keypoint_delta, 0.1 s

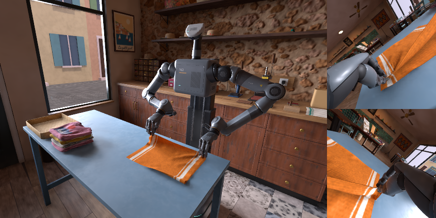R -61 472 984, -18 95 -25, -59 -31 -75, 0, tips 14 41 124, 24 49 124, 6 50 125, -13 48 121. L 231 529 849, -24 93 -27, 59 36 73, 0, tips 15 -39 124, 24 -48 124, 6 -49 125, -13 -47 121. Base. Camera 562, 1 30 95, 100 -2 0

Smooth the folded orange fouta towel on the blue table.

R511521518495497493495495493t508536481i498479490m500488494r499501500 L503501502497499497497498497t507464481i498520489m500512494r500500500 B500500500
